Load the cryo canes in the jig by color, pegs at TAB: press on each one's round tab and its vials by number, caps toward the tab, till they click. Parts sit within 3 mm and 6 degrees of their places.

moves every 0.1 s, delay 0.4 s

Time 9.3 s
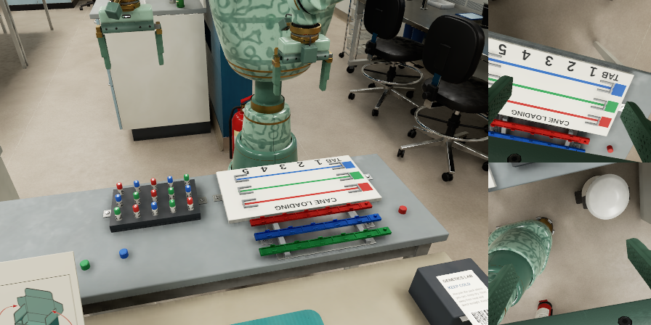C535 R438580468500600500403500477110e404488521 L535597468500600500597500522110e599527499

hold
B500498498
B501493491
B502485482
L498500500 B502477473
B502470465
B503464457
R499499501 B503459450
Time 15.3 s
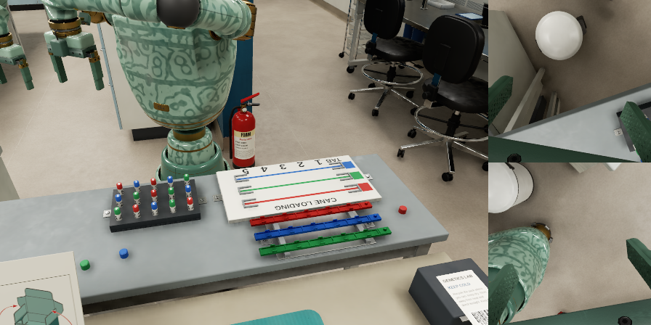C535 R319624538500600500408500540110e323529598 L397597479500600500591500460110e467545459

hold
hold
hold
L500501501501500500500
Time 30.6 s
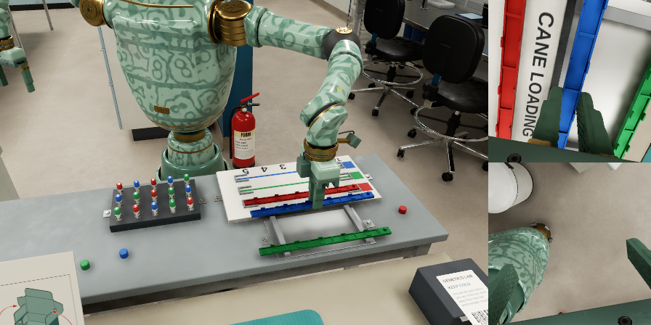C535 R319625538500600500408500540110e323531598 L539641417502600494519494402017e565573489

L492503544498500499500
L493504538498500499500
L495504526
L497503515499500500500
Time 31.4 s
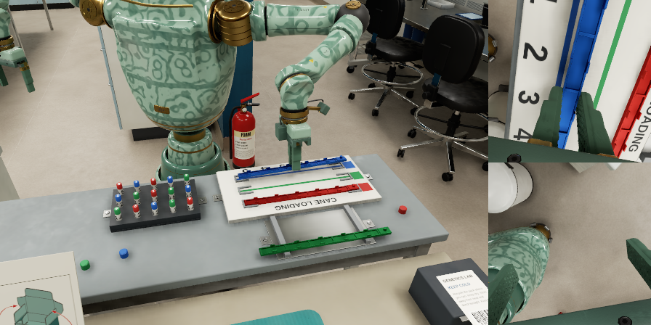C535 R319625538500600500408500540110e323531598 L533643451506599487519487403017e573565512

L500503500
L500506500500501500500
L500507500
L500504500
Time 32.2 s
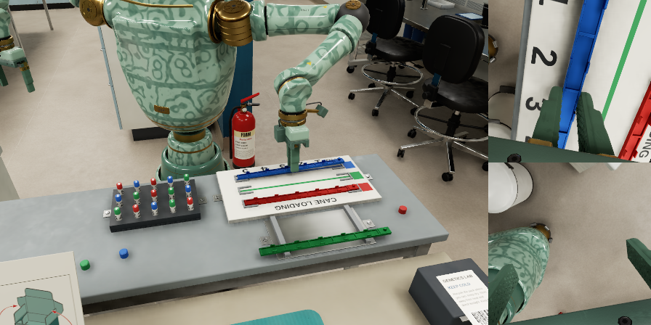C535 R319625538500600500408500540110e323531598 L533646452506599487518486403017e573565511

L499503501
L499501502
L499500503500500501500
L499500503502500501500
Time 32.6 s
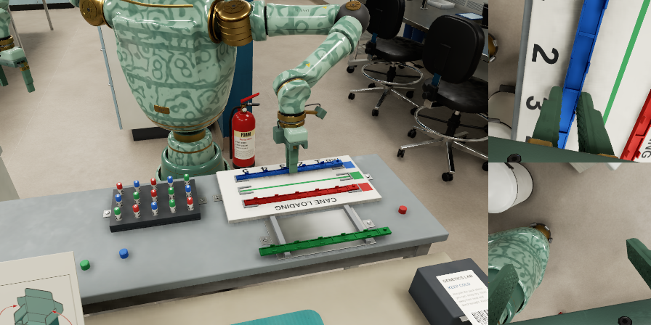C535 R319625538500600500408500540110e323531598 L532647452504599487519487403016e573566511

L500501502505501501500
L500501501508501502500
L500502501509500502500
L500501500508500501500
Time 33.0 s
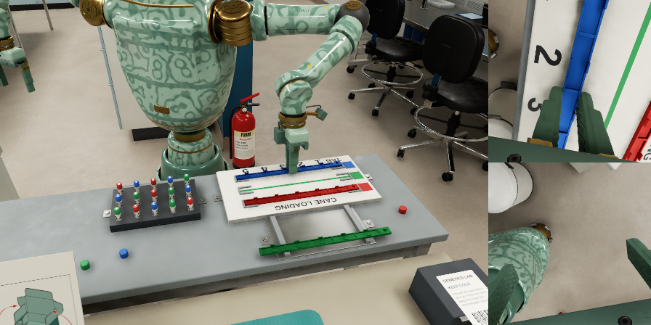C535 R319625538500600500408500540110e323531598 L532647453503599488520487403017e573565511

L500501500
hold
L500501501
hold
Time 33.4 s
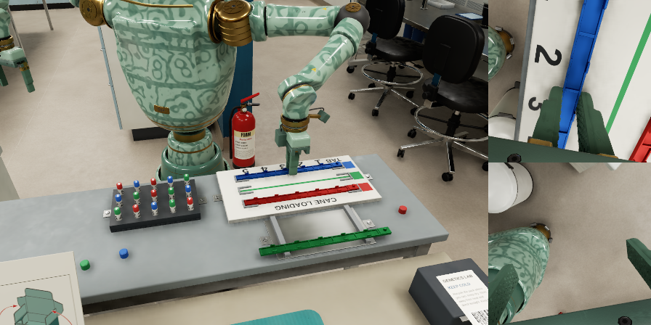C535 R319625538500600500408500540110e323531598 L532648453500600499520499402017e572566507

L500501501501500500514
hold
hold
hold
L500499500
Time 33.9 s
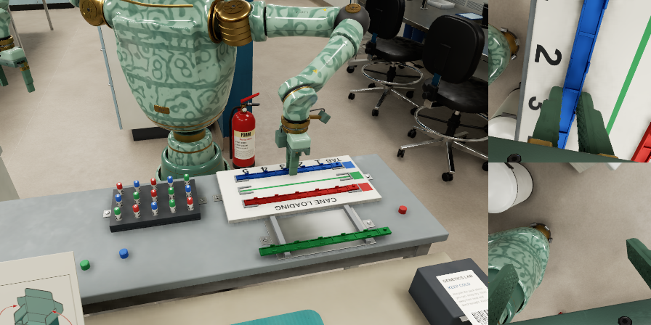C535 R319625538500600500408500540110e323531598 L532648453500600500520500402016e572566507

L500493500
L500486499
L502481494
L503480487
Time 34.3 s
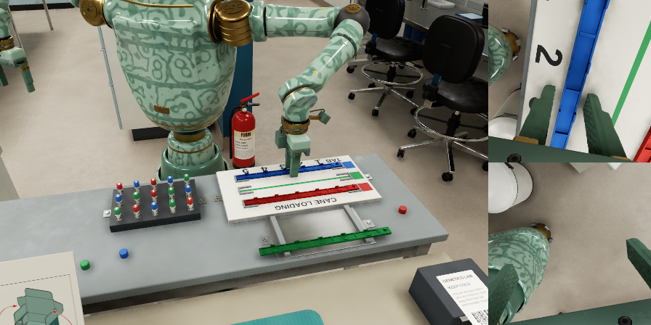C535 R319625538500600500408500540110e323531598 L532648453500600501520501402030e572567507

L505486474
L508494463499500500500
L509499455
L510500453
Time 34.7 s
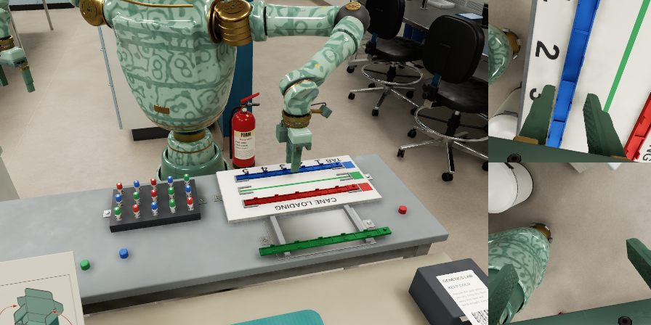C535 R319625538500600500408500540110e323531598 L532641450500600501520501402030e572566507

L511500451
L510500451
L510500451
L510500451
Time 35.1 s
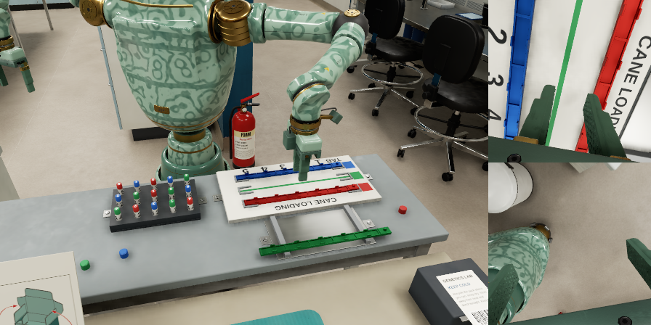C535 R319625538500600500408500540110e323531598 L536639432500600500519500402030e569570495

L511500451
L511499451e468508462
L510499456
L508499462
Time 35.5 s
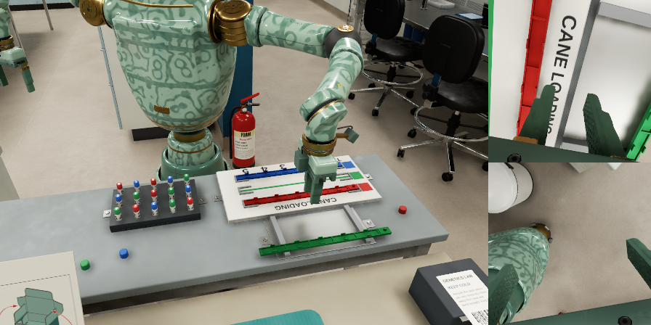C535 R319625538500600500408500540110e323531598 L540640412499600501519501402030e560576481

L506500475
L504500486
hold
hold
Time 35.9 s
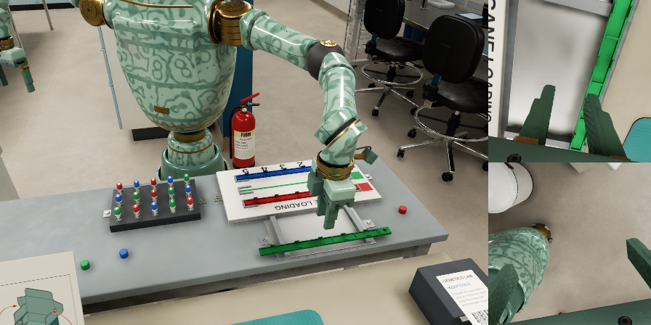C535 R319625538500600500408500540110e323531598 L544639393499600501519501402030e545579465

hold
L500504500
L501509500
L501514500
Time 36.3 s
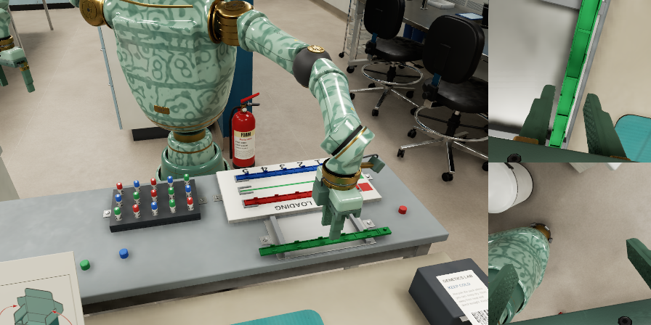C535 R319625538500600500408500540110e323531598 L544640390500600500519500402030e541579462

L500515500
L500513500
L500508500
hold
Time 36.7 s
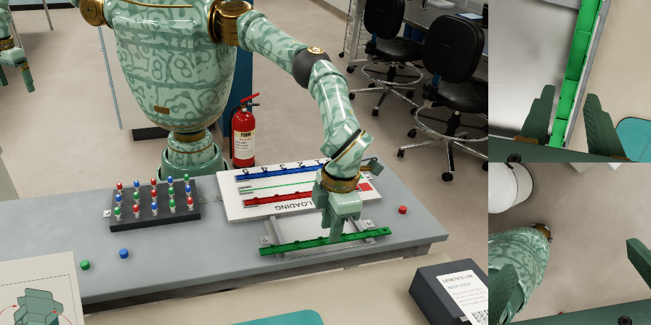C535 R319625538500600500408500540110e323531598 L545643390500600500520500402030e540581462

hold
hold
L500499501500500500470
hold
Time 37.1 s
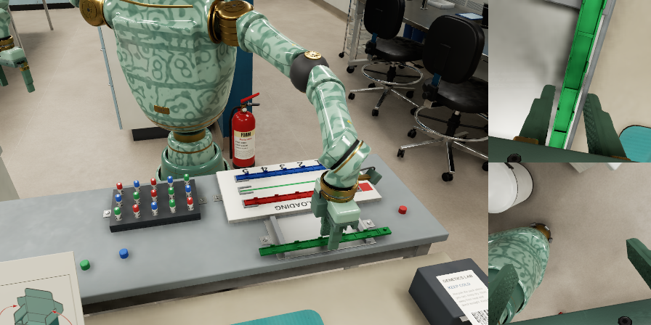C535 R319625538500600500408500540110e323531598 L545647390500600500520500402030e539583462

hold
hold
L500496500
L500491500
L500486503
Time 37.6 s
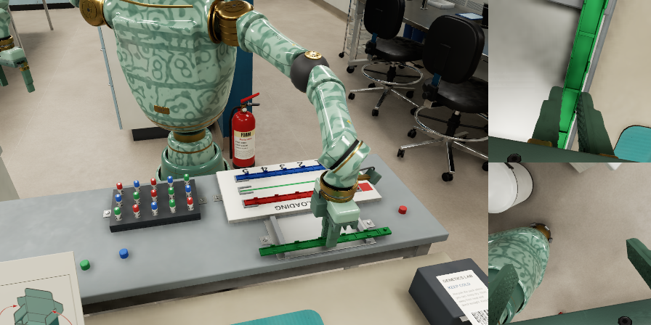C535 R319625538500600500408500540110e323531598 L544647390500600500520500402017e540583462

L499485508499499500500
L497488517498500500500
L495494529497500499500
L493498540497500499500
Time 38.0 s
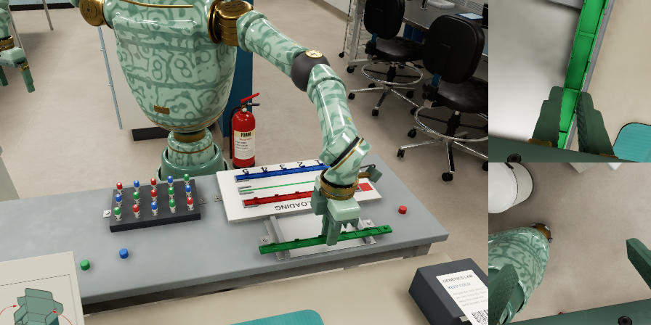C535 R319625538500600500408500540110e323531598 L544644390500600500520500402017e541581462

L492500546498500499500
L491500549499500499500
L490500549498500499500
L490500548498501500500
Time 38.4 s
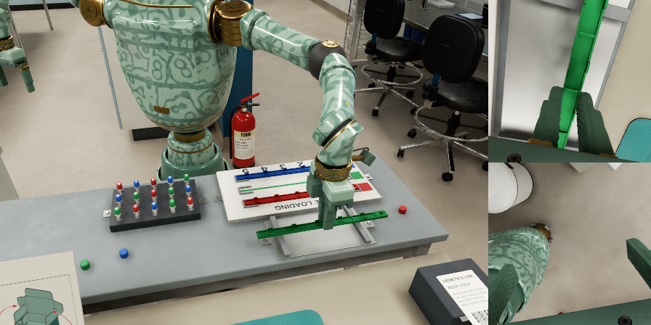C535 R319625538500600500408500540110e323531598 L543641401502600495520495402017e555578474

L491501549498501500500
L492502546498500499500
L492504542498500499500e511492529
L494504531499500499500
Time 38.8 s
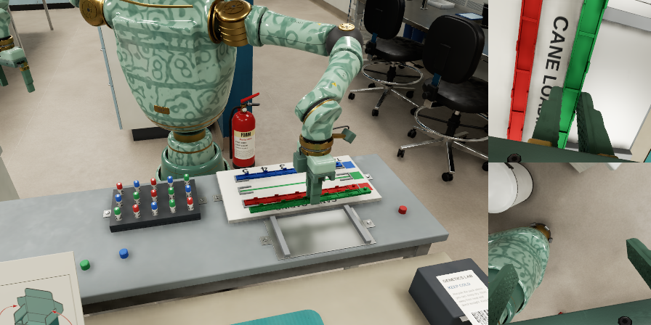C535 R319625538500600500408500540110e323531598 L539641421504600491519491402017e566572490

L496504519499500499500
L499503509
hold
hold
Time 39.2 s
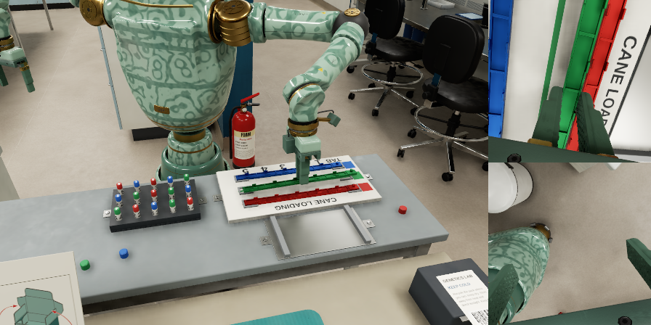C535 R319625538500600500408500540110e323531598 L536642438506599488519487403017e571568503

hold
L500503500
L500507500
L500507500499500500500
L499505500
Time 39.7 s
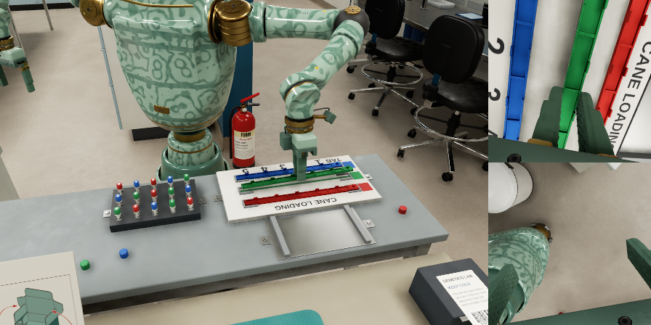C535 R319625538500600500408500540110e323531598 L535643440506599488519487403017e572567504

L498503500
L496502500
L498502500500500502500
L499502500500500503500
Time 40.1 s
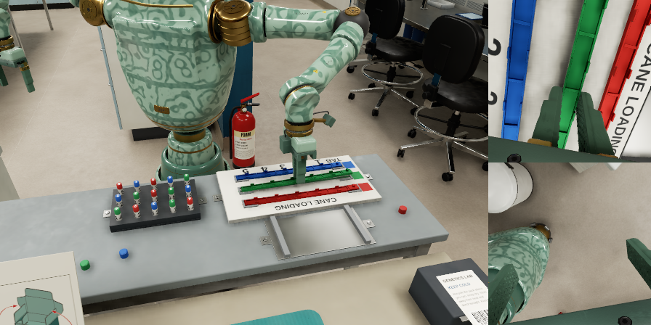C535 R319625538500600500408500540110e323531598 L535646440506599487519486403017e571568503

L499502501
L499501503500500501500
L499501504
L499501503502500501500
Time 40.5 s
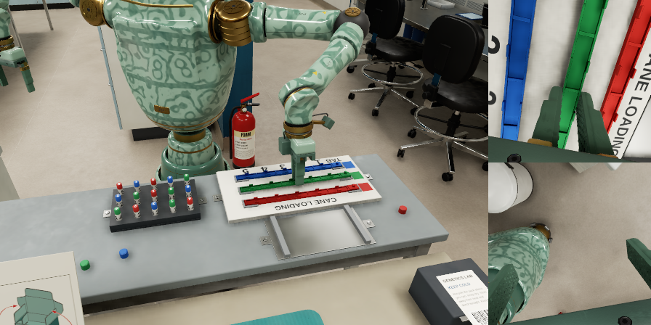C535 R319625538500600500408500540110e323531598 L535647440504599487519486403017e571568503

L499501502505500502500
L499502501508500502500
L500502501509500502500
L500502500508501502500
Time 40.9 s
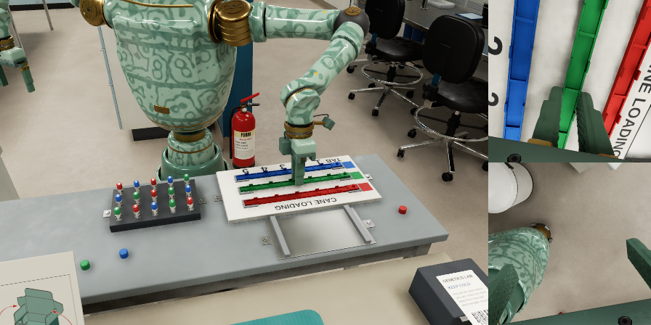C535 R319625538500600500408500540110e323531598 L534647440503599487520487403016e571568504

hold
L500501500501500501500
hold
hold
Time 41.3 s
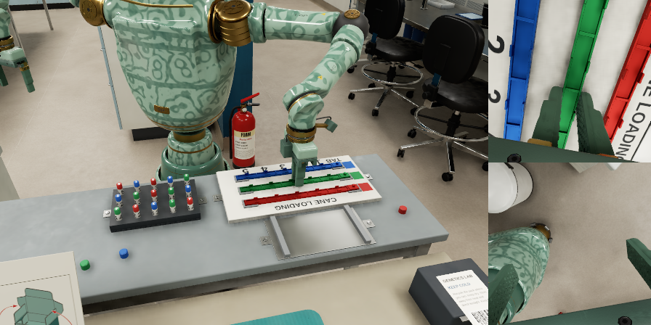C535 R319625538500600500408500540110e323531598 L534648440501600499520499402017e570569499

L500502500500500500514
hold
hold
hold
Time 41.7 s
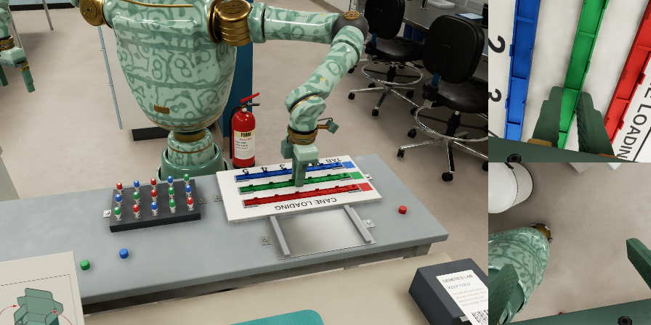C535 R319625538500600500408500540110e323531598 L534648440500600500520500402016e570569499

L500498500
L500493500
L501487500500501500500
L506483498500504499500
L513483495500508498506
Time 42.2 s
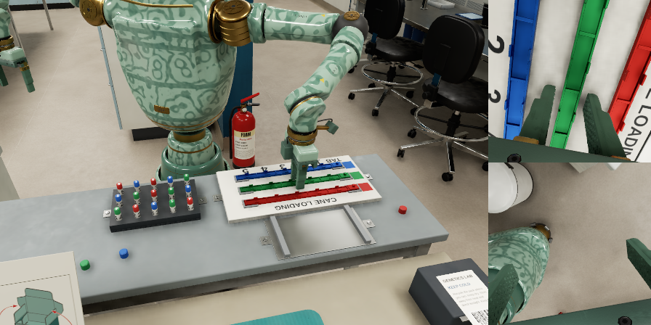C535 R319625538500600500408500540110e323531598 L534648440500600500520500402031e570569499

L525489490499512497500
L536496486499514496500
L544499483499515496500
L546500482499515496500
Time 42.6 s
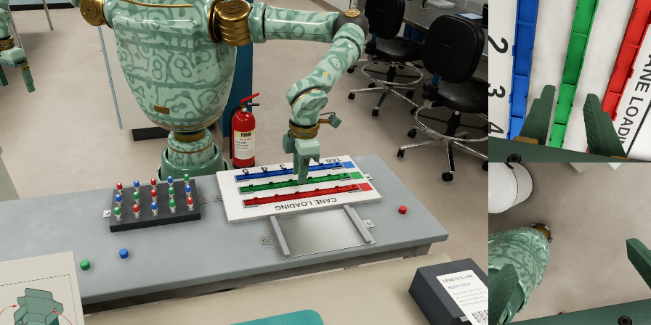C535 R319625538500600500408500540110e323531598 L537642439501600500514500401031e570568501

L547499482499516496500
L547500482499516495500
L548500481499515495500
L547500482499515495500
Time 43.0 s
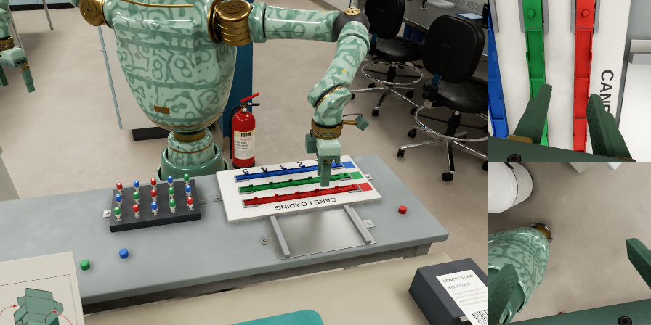C535 R319625538500600500408500540110e323531598 L554641432506600497493498400037e571568501

L547500481499516496500
L547501481498516496500
L541502483498515495500
L536502486498514495500
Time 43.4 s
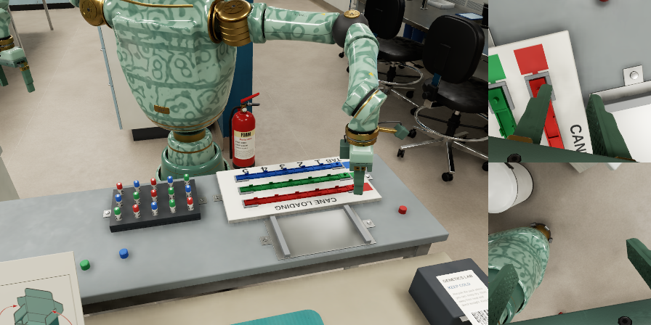C535 R319625538500600500408500540110e323531598 L573641424511599495470498404037e569569498

L524502491499512496500
L514501495499509497500
L505501497499505498500
hold
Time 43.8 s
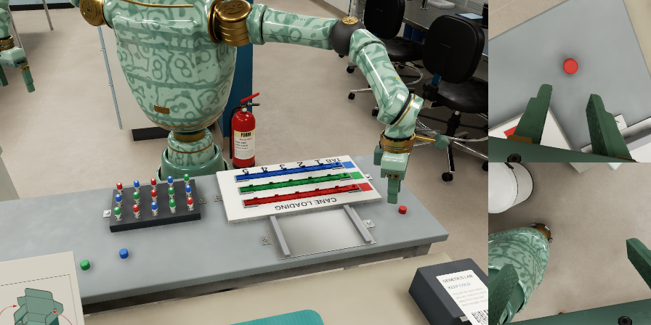C535 R319625538500600500408500540110e323531598 L591641417515598490450499413037e567572492

hold
hold
L500504501
L500510502
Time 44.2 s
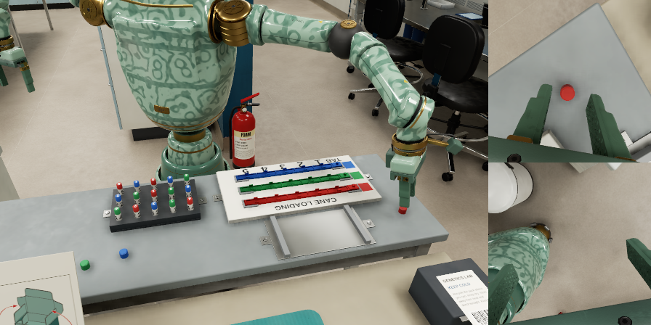C535 R319625538500600500408500540110e323531598 L594642416517598488443499418037e566573491

L500515501
L500515501
L500512501500499499500
L500507501
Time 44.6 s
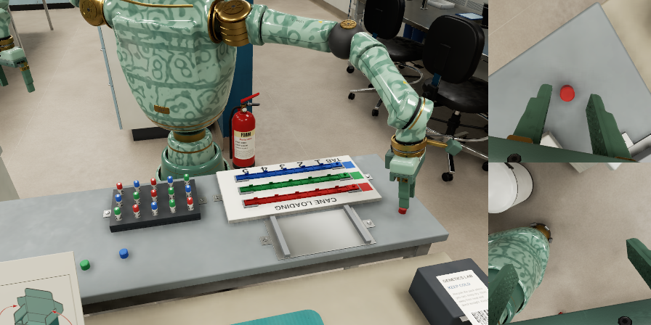C535 R319625538500600500408500540110e323531598 L594644416517598488443499418037e566573490

L500503500
hold
hold
L500500500500500500464
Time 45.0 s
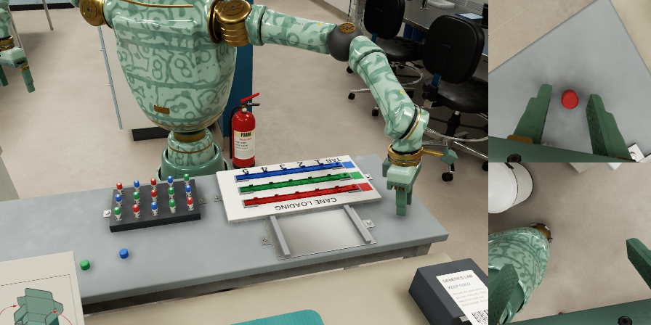C535 R319625538500600500408500540110e323531598 L594649416518598488444500417037e566574489

hold
hold
hold
L500499500
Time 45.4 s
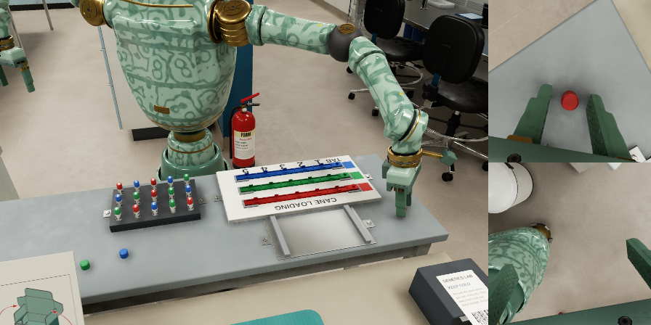C535 R319625538500600500408500540110e323531598 L594650416518598488444500417016e565574489

L500493500
L499486501500501500500
L495477504500503500500
L489473508500506501500
L479479515500508501500e512491526
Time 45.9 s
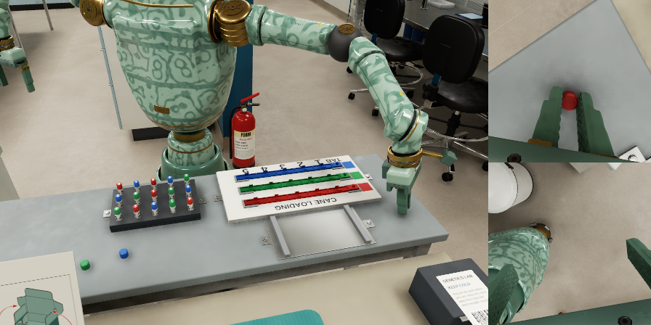C535 R319625538500600500408500540110e323531598 L594649416518598488444500417016e566574489

L470489522500510500500e512492531
L465497526500511500500e511494533
L463500527500511501500e508492528
L465503525501511501500
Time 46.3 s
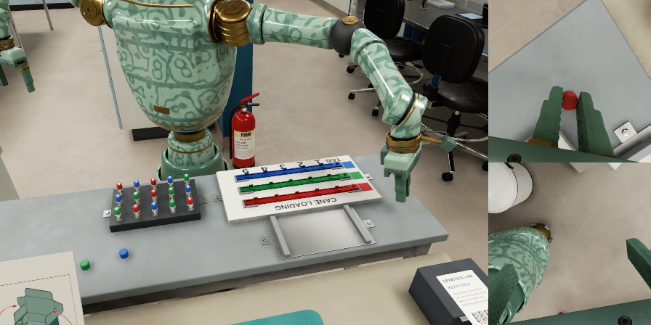C535 R319625538500600500408500540110e323531598 L590639419517598486437500422016e569570497

L469504522501510501500
L479505514501508501500
L488506509501506501500
L496506504500504501500
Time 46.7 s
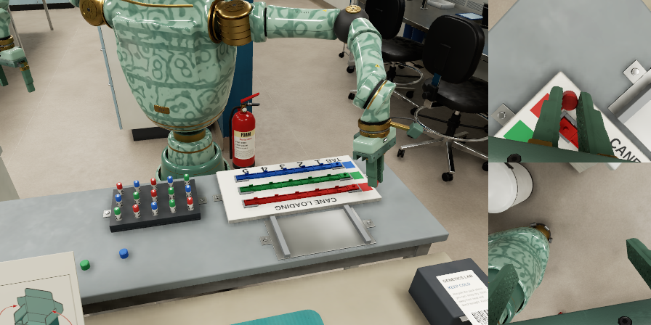C535 R319625538500600500408500540110e323531598 L575639430515597483426500433016e573567509

L499505501
L500503500
L500503500
hold
